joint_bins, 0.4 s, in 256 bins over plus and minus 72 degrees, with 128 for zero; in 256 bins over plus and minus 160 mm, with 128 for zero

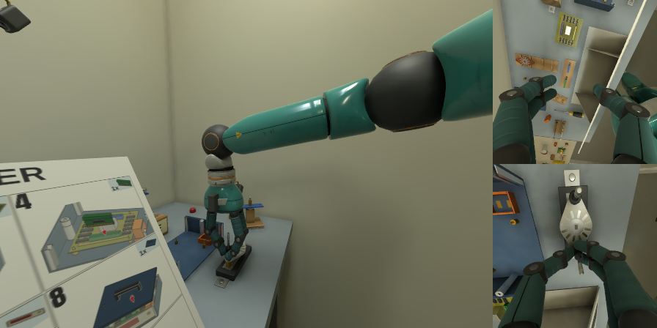R joints 90 33 -82 69 -89 82 3, 535 -86 55, -4 -4 -100, -63 -77 6, 0, tips 0 -8 146, 12 7 146, -12 11 147. L joints 110 72 -75 104 -67 98 -62, 422 213 317, 0 1 -100, -50 -87 -1, 55, tips 0 37 145, 12 -36 147, -12 -36 147. Torso joints 482. Base. Camera 196 -27 280, 95 -29 -11, -29 -96 0

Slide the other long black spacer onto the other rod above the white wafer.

130 129 129 129 129 130 128 26 128 120 128 128 135 128 128 135 128 128 128 128 128 128 128 128 113 128 128 128 128 128 128 128 128 128 128 128 128 128
